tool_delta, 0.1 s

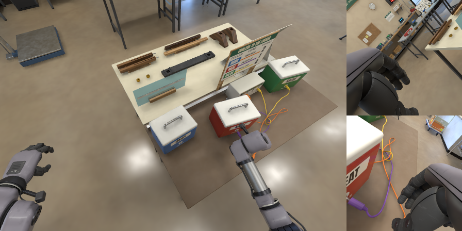R 401 761 281, -4 99 11, 95 0 31, 25, tips 15 27 125, 22 66 125, 5 67 125, -11 40 66, -27 37 59. L -466 584 150, -18 92 34, 7 36 -93, 40, tips 15 -19 124, 23 -75 126, 5 -74 125, -13 -75 122, -34 -75 110. Base. Head -15 60. Camera 1659, 0 87 50, 100 0 0

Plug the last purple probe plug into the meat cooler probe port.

R526500516500500500499t500500500i500500500m500500500r500500500l500500500 L500499500500500500501t500500500i500501500m500500500r500500500l500500500 B500500500
